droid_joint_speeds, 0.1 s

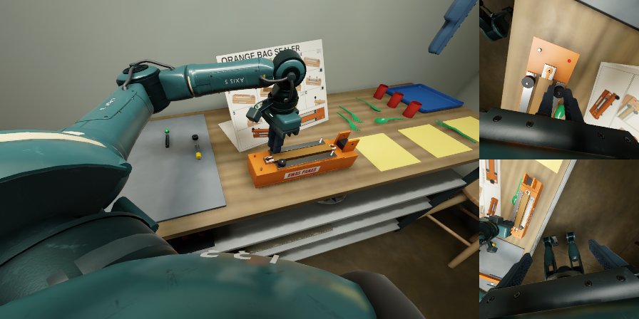R joints 149 14 -119 76 -34 98 -129, 412 -65 384, 0 0 -100, 0 -100 0, 110. L joints 84 42 -80 99 -93 97 -157, 475 185 89, 1 0 -100, 55 83 0, 20. Torso joints 326. Base. Head 34 46. Camera 96 46 435, 57 39 -72, 57 -82 0

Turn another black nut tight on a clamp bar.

[0.00, 0.00, 0.00, 0.00, 0.00, 0.00, 0.00, 0.00, -0.03, 0.01, 0.04, 0.00, 0.00, 0.00, 0.93, 0.73, 0.000, 0.000, 0.000, 0.00, 0.00, 0.00]
